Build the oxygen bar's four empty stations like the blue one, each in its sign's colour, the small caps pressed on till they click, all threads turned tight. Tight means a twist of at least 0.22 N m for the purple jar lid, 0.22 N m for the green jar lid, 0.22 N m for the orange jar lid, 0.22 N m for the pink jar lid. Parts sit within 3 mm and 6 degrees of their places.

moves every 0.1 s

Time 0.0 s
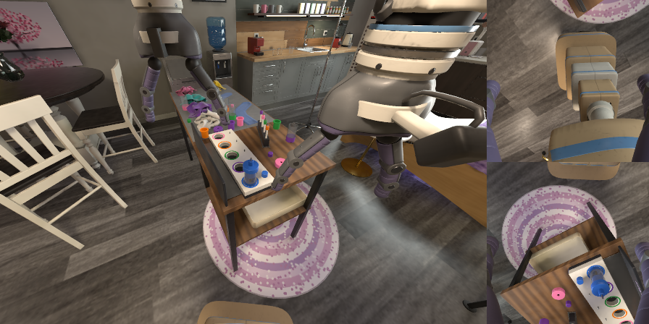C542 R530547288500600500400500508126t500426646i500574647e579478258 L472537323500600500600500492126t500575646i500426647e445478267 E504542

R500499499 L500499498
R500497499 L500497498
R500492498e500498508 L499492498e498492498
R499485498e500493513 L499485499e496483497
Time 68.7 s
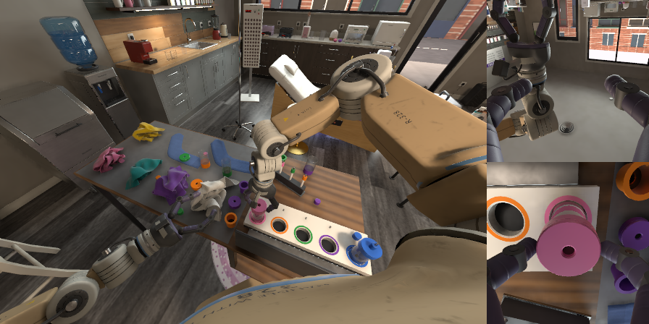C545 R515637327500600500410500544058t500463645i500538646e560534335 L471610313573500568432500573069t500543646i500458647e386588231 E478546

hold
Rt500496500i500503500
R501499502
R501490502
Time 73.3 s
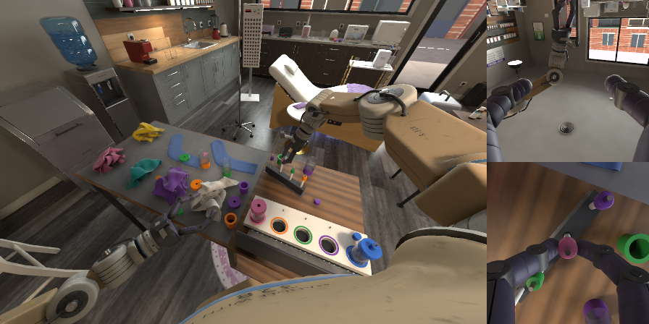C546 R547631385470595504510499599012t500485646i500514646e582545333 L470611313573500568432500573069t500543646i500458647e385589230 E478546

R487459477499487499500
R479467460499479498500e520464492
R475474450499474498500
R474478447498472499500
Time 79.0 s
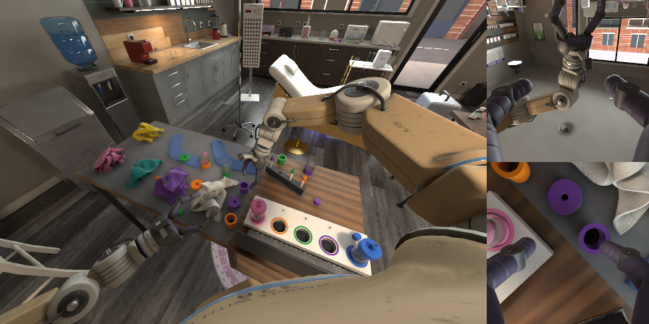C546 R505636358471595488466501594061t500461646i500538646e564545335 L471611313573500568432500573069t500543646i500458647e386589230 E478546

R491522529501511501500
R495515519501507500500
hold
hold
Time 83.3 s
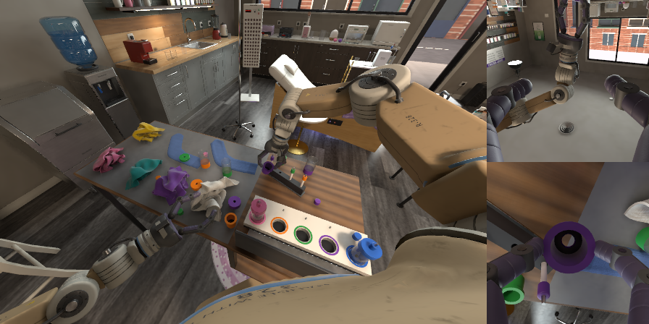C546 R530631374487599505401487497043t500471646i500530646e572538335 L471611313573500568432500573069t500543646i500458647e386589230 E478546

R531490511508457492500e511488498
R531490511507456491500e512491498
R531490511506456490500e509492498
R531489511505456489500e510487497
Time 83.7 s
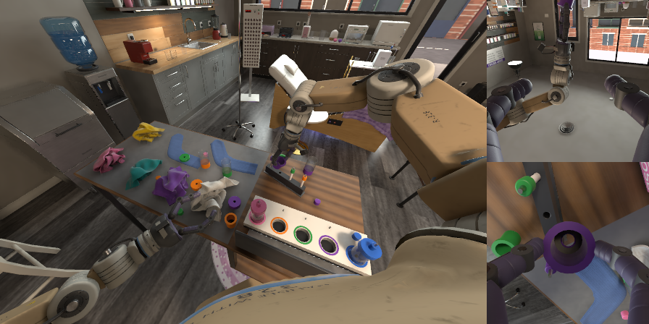C546 R542627377494599509417500445043t500471646i500530646e579535334 L471611313573500568432500573069t500543646i500458647e386588230 E478546

R531490511504457489500e509488497
R532491511503456488500e510487496
R531490511502457488500e507488497
R532490511502456487500e510489496
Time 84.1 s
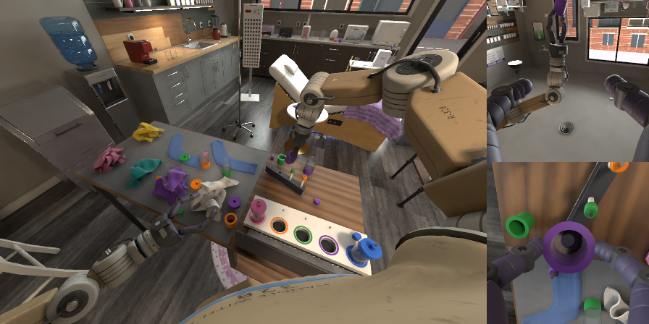C546 R555622381503599515466515407043t500471646i500530646e584532332 L470611313573500568432500573069t500543646i500458647e386589230 E478546

R531492511501456486500e509490496
R531494511500457486500e509491496
R532497512498457485500e507494497
R532501512498457485500e509498497
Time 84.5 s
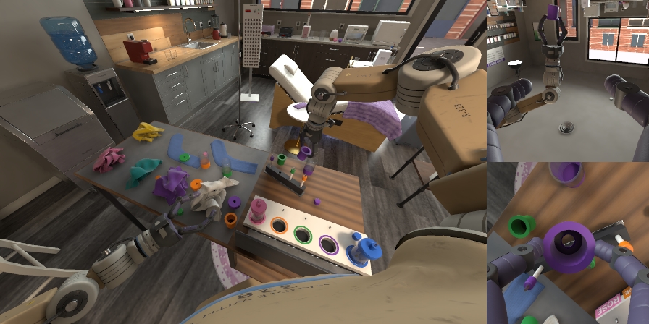C546 R570618385512597521537515408043t500471646i500530646e589530331 L470611313573500568432500573069t500543646i500458647e385589230 E478546

R530510511497459485500e509506498
R527518510497464486500e510513498
R518524508498475490500
R510525505499487495500
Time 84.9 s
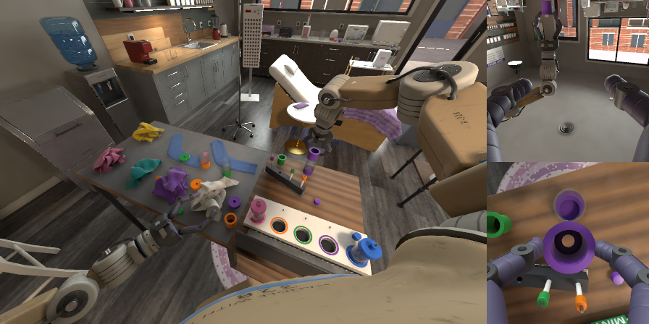C546 R580622388519595525576502435043t500471646i500530646e592536330 L470611313573500568432500573069t500543646i500458647e385589230 E478546

R503516503499495498500
R501508503
R500503503
hold
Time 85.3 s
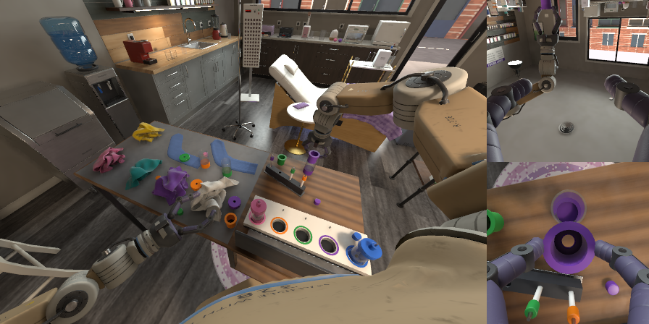C546 R582627388520595525581499441043t500471646i500530646e592538331 L470611313573500568432500573069t500543646i500458647e385588230 E478546

R501503504
R505505510
R510508517e494506503
R515512523499500501500
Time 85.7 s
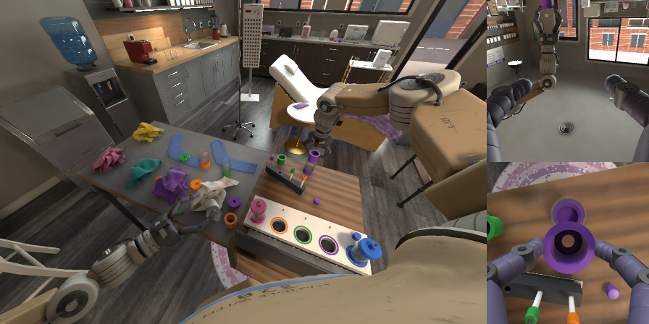C546 R583627390520595525581499441043t500471646i500530646e590540331 L470611313573500568432500573069t500543646i500458647e385588230 E478546

R516515526
R511517519
R505519511
R502523506
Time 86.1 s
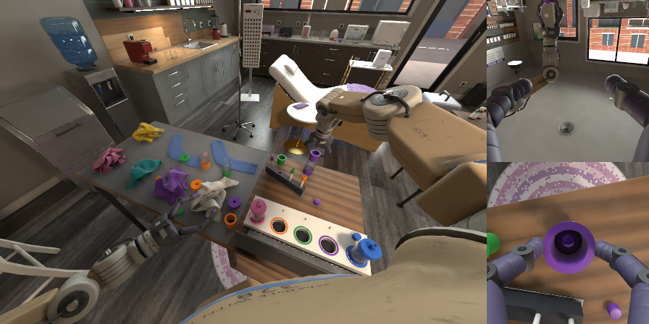C546 R588634397519595525581499441043t500471646i500530646e583548333 L470611313573500568432500573069t500543646i500458647e386589230 E478546

R502526505
R502525505
R501522505
R501515506
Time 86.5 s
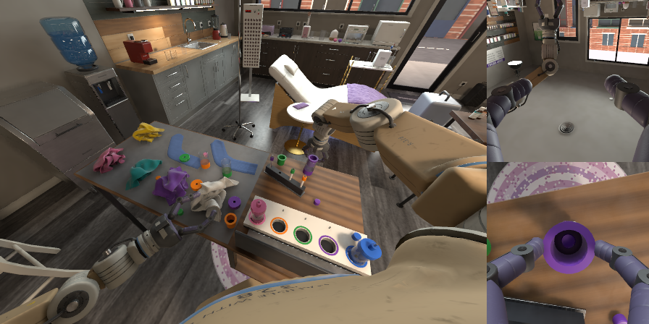C546 R588643397519595525581499441043t500471646i500530646e579555333 L470611313573500568432500573069t500543646i500458647e386589230 E478546

R501508506
hold
hold
Rt500511497i500482495
Rt500504499i500494499
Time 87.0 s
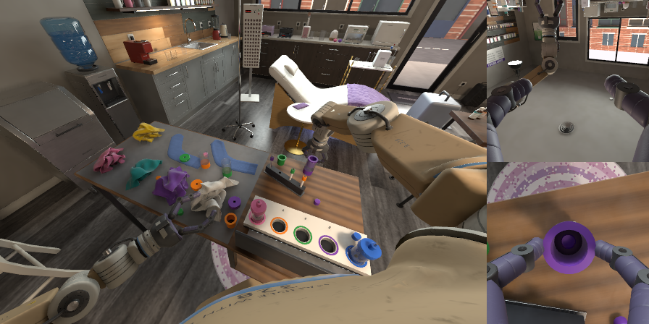C545 R588643397519595525581500441043t500471646i500530646e579555333 L470611313573500568432500573069t500543646i500458647e386589231 E478546

Rt500499500i500501500
Rt500497500i500503500
Rt500495500i500505500
Rt500492500i500506500
hold
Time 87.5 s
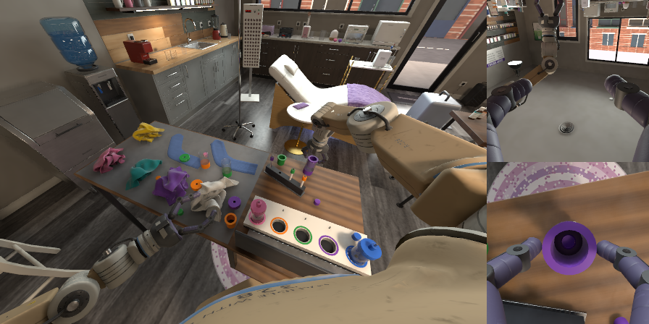C546 R588644397519595525581499441053t500466646i500535646e578556333 L470611313573500568432500573069t500543646i500458647e386589230 E478546

Rt500497500i500501500
R501504506
R501509506
R502514505500501501500
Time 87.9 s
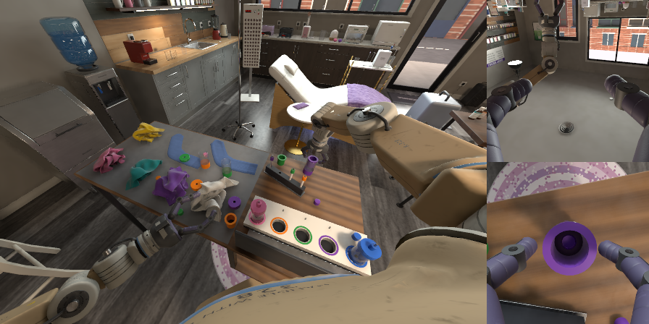C546 R588644397519595525581500441058t500463646i500537646e578556333 L470611313573500568432500573069t500543646i500458647e386589230 E478546

R502515506
R502514506500500501500t500505500i500495500
R501510506
Rt500505500i500495500
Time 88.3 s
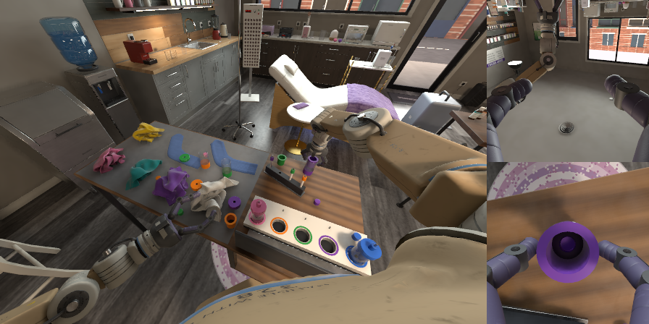C546 R588648397518595526581501441054t500465646i500535646e577559332 L470611313573500568432500573069t500543646i500458647e386589230 E478546

Rt500505500i500495500
Rt500505500i500495500
Rt500503499
Rt500510497i500484496
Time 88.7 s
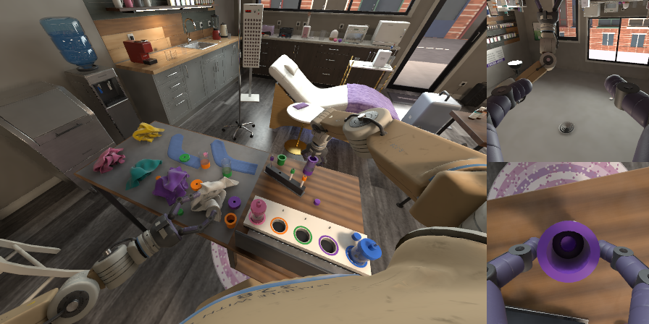C546 R588648397518595526581501441046t500469646i500532647e578559332 L470611313573500568432500573069t500543646i500458647e386589230 E478546

Rt500518495i500472491
Rt500521494i500469489
Rt500522493i500469489
hold
Ri500469489
hold
R501503506
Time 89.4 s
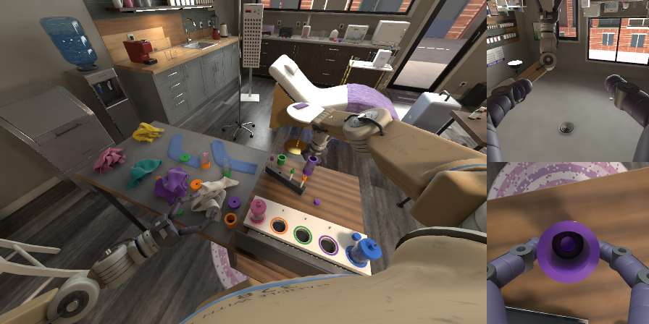C546 R588648397518595526581501441043t500470645i500530646e578559332 L470611313573500568432500573069t500543646i500458647e386589230 E478546

R499494505
R493483504
R479475499
R464471494
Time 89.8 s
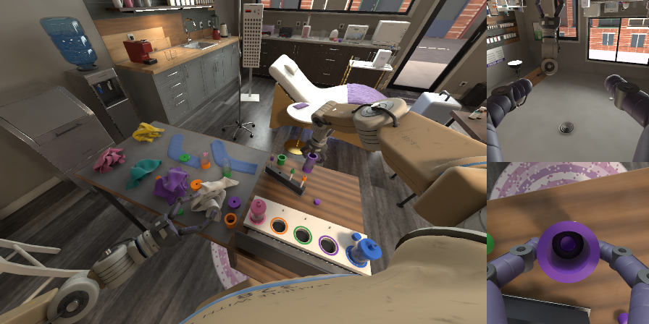C546 R584641396518595526581501441043t500470645i500530646e582552333 L470611313573500568432500573069t500543646i500458647e385589230 E478546

R452471490499500500500
R447474488
R445476487
R445477485
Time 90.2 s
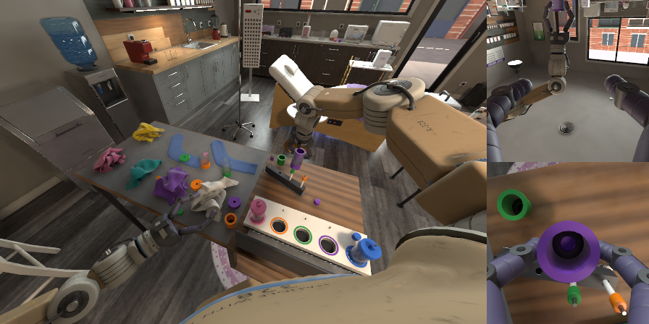C546 R566630391518595526581501441043t500470645i500530646e579542334 L470611313573500568432500573069t500543646i500458647e386589230 E478546

R446478481
R446479476e467474501
R449480473e461468499
R451479469e460464495
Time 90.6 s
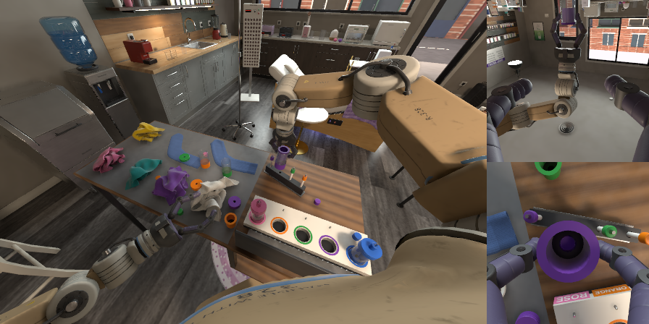C546 R540619380518595526581501441043t500470645i500530646e569533334 L471611313573500568432500573069t500543646i500458647e386589230 E478546

R454480466e459466492
R457482463e458469489
R457481461e455467484
R459481460e455472482 L502501503
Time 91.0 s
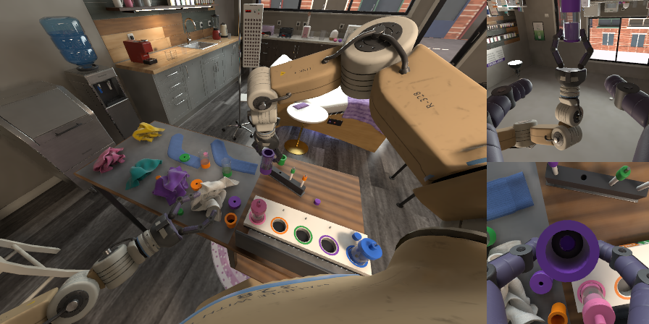C546 R524611366518595526581501441043t500470645i500530646e556520331 L471611313573500568432500573069t500543646i500458647e386589230 E478546

R460482459e455474479 L510501510
R460482458e454475475 L520501519
R463484460e453475470 L531501529
R468486465e458482471 L537501535
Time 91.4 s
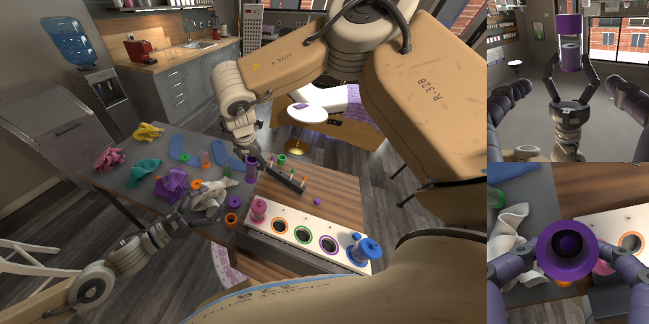C545 R507603348518595526581501441043t500470645i500530646e542510323 L476611318573500568432500573069t500543646i500458647e392591237 E478546

R475489473e465488475 L541500539
R483492482e472491479 L540501538
R492497492e479494484 L532501531
L523501522
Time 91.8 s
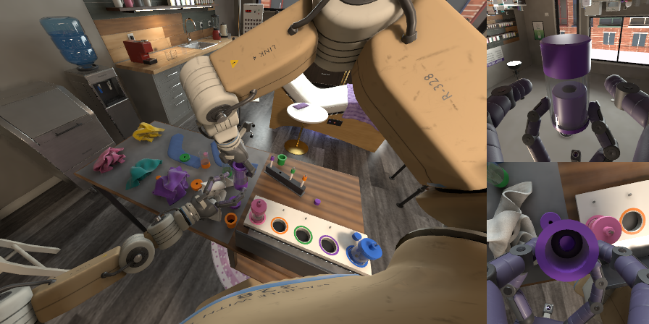C546 R497598337518595525581500441043t500470645i500530646e535506317 L493610334574500568432500574069t500543646i500458647e407593251 E478546

L512502512
R500501502
L501502503500500500500
hold
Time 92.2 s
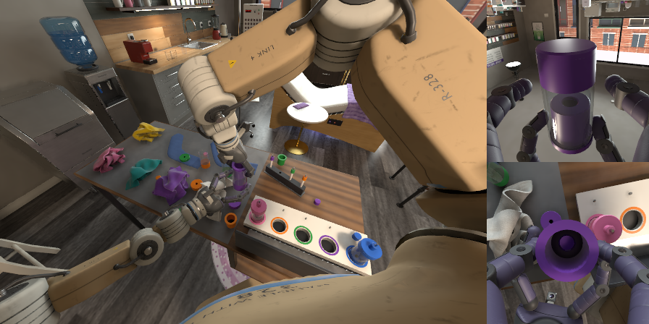C546 R497598337518595525580500441043t500470645i500530646e535506317 L496610336573500568432500573069t500543646i500458647e410593253 E478546

L501502502
hold
hold
R502500502
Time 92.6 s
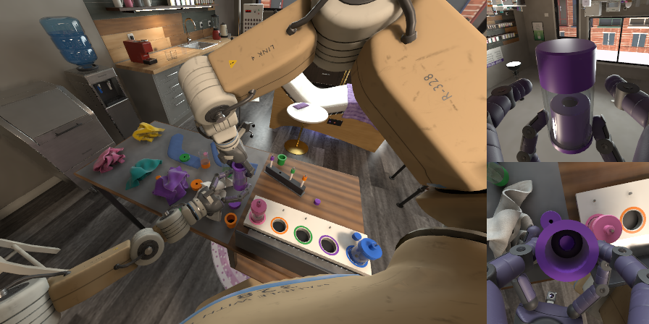C546 R497598337518595525581500441043t500470645i500530646e535506317 L496610336573500568432500573069t500543646i500458647e410593253 E478546

hold
hold
hold
L501501503t500497500i500505500
L502500504t500489499i500517498
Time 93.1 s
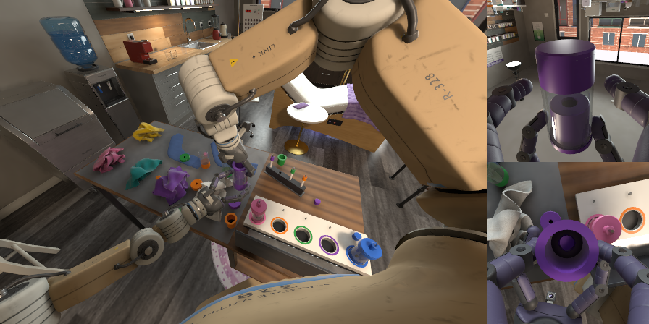C546 R497598337518595525581500441043t500470645i500530646e535506317 L496610337573500568432500573066t500542646i500460647e410593253 E478546

L502500504t500495500i500505500
Lt500495500i500505500
Lt500495500i500499500
R501501501 Lt500495500
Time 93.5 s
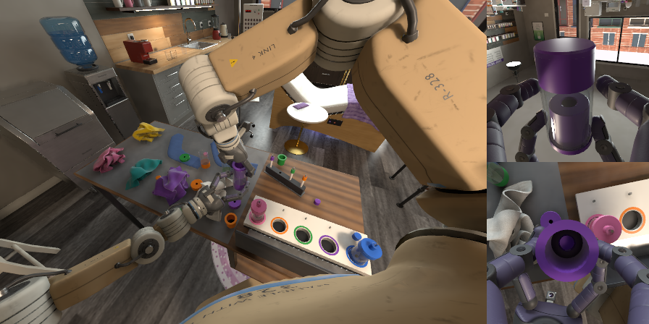C546 R497598337518595525580500441043t500470645i500530646e535506317 L497609337573500568432500573051t500534646i500466646e410593253 E478546

Lt500495500
Lt500495500
Lt500495500
Lt500498500i500504500
Lt500488496i500521495
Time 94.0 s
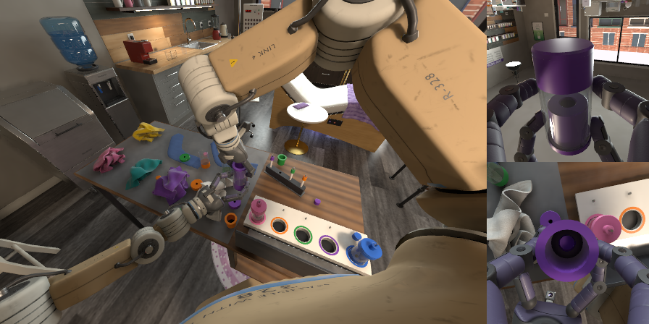C546 R497598337518595525581500441043t500470645i500530646e535506317 L496609337573500568432500573046t500529646i500466646e410593253 E478546

Lt500477492i500536488
Lt500471488i500542482
Lt500472489i500541483
Lt500471488i500542482
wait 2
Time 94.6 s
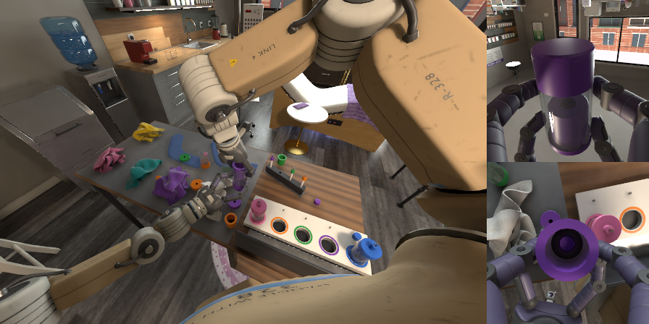C546 R497598337518595525580500441043t500470645i500530646e535506317 L497609337573500568432500573042t500527645i500469646e410593253 E478546

Rt500511498i500483496
Rt500499500i500499500
Rt500498500i500502500
Rt500496500i500504500
Rt500493500i500507500
hold
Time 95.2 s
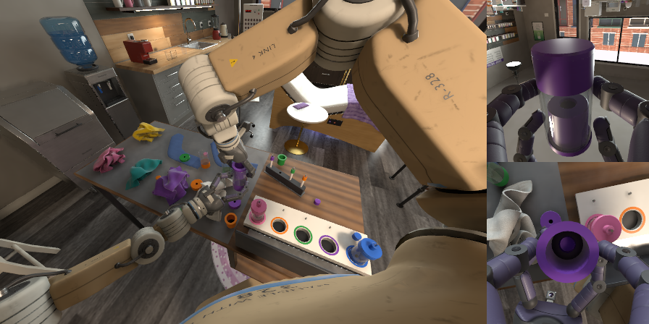C546 R497598337518595525580500441055t500464646i500536646e535506317 L497610337573500568432500573042t500527645i500469646e410593253 E478546

Ri500504500
hold
R502496502
R502486502
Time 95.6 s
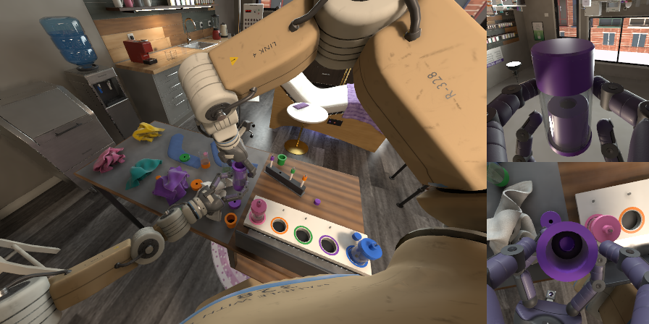C546 R497597337518595525581500441060t500462646i500538646e535505317 L497610337573500568432500573042t500527645i500469646e410593253 E478546

R504473503499497500500t500495500i500505500e495479481
R508462504497493499500e501469476
R517465506494484498500
R528479509490472498500
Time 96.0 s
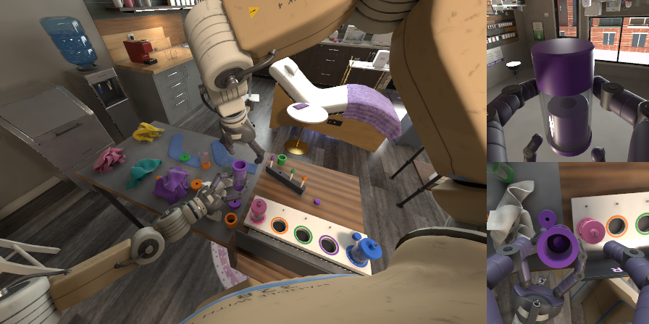C545 R502582338515596522589496455069t500457646i500542646e542495313 L497609337573500568432500573042t500527645i500469646e411593253 E478546

R536495512488464498500
R538506513488462498500
R538513512488461498500e530504510
R536518511489460499500e532514516
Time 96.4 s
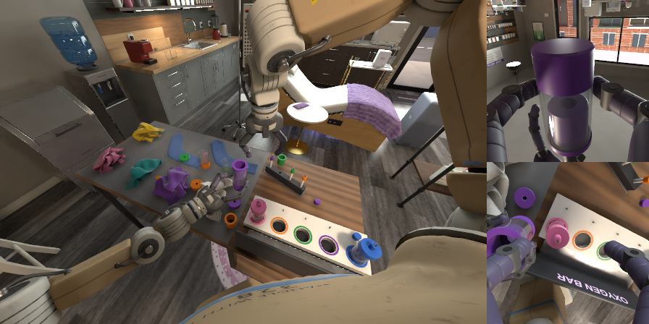C546 R517585342508599512599491509069t500457646i500543646e559494317 L496609337573500568432500573042t500527645i500469646e410593253 E478546

R536525511490461501500e532520518
R536534512491461502500e532527519
R533545511492465503500e526535519
R525554508494472503500e516540519
